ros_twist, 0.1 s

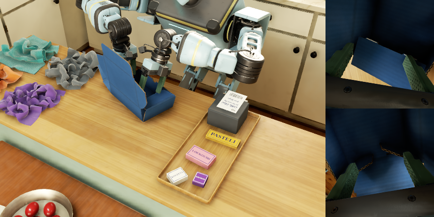R 492 -81 78, 4 5 -100, 96 -27 2, 76. L 528 80 96, 41 -7 -91, -88 22 -41, 84. Base. Camera 1413 817 987, -60 -46 -65, -60 80 -1

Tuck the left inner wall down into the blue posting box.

right_twist: {linear: {x: 0.000, y: 0.000, z: 0.000}, angular: {x: 0.00, y: 0.00, z: 0.00}}
right_gripper: {position: 0.076}
left_twist: {linear: {x: 0.000, y: 0.000, z: 0.000}, angular: {x: 0.00, y: 0.00, z: 0.00}}
left_gripper: {position: 0.082}
cmd_vel: {linear: {x: 0.000, y: 0.000}, angular: {z: 0.00}}
